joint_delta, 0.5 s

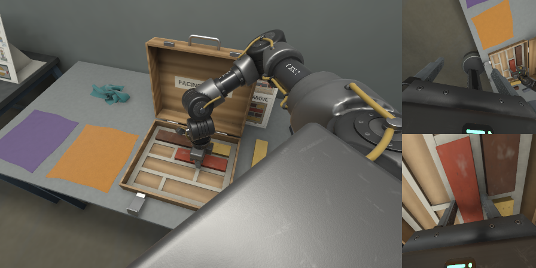R joints 75 39 -112 114 -65 -23 126, 396 -261 28, 0 0 -100, 60 -80 0, 56. L joints 139 16 -132 78 -78 50 140, 565 246 501, 0 0 -100, 0 -100 0, 110. Torso joints 857. Base. Head -37 54. Camera 108 -44 702, 46 -35 -81, -61 -80 0

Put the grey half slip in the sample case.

R558507517566447538566503 L500501500501500500500500 B500500500 E501500
